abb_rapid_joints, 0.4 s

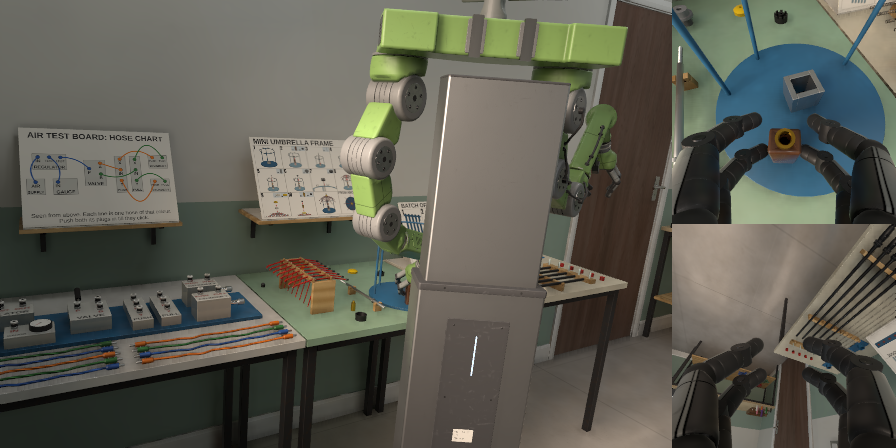R joints 43 -6 61 87 115 154 13, 429 -519 438, 35 -31 -88, 53 84 -9, 39, tips 18 -28 147, 18 27 146, -18 27 146, -18 -27 146. L joints -45 -31 37 67 118 64 -32, 431 52 63, 68 13 -72, 18 -98 -1, 46, tips 18 31 147, 18 -31 147, -18 -24 146, -18 25 146. Torso joints 806. Base. Camera -1236 337 639, 98 -1 -22, 0 -100 7
T_ROB_R: MoveAbsJ [43.0,-5.6,61.4,87.3,115.4,154.1,13.1], vmax, fine, tool0;
T_ROB_R: g_MoveTo 39.4;
T_ROB_R: Set_thumb [18.4,-28.0,146.6];
T_ROB_R: Set_index [18.4,27.5,146.4];
T_ROB_R: Set_middle [-18.4,27.5,146.4];
T_ROB_R: Set_ring [-18.4,-27.5,146.4];
T_ROB_L: MoveAbsJ [-44.7,-30.6,37.3,67.0,118.1,64.1,-31.7], vmax, fine, tool0;
T_ROB_L: g_MoveTo 45.5;
T_ROB_L: Set_thumb [18.4,30.9,146.5];
T_ROB_L: Set_index [18.4,-30.6,146.6];
T_ROB_L: Set_middle [-18.4,-23.9,145.7];
T_ROB_L: Set_ring [-18.4,24.6,145.6];
Set_torso [806.0];
Set_base [0.0,0.0,0.0];

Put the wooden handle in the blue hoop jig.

T_ROB_R: MoveAbsJ [43.0,-5.5,61.3,87.2,115.4,154.0,13.2], vmax, fine, tool0;
T_ROB_R: Set_thumb [18.4,-28.1,146.7];
T_ROB_R: Set_index [18.4,28.2,147.0];
T_ROB_R: Set_middle [-18.4,28.2,147.0];
T_ROB_R: Set_ring [-18.4,-28.2,147.0];
T_ROB_L: MoveAbsJ [-56.8,-27.5,27.6,65.0,87.1,70.0,-4.0], vmax, fine, tool0;
T_ROB_L: g_MoveTo 45.6;
T_ROB_L: Set_thumb [18.4,31.0,146.5];
T_ROB_L: Set_index [18.4,-30.8,146.5];
T_ROB_L: Set_middle [-18.4,-30.9,146.7];
T_ROB_L: Set_ring [-18.4,30.6,146.6];
Set_base [0.1,0.1,0.0];
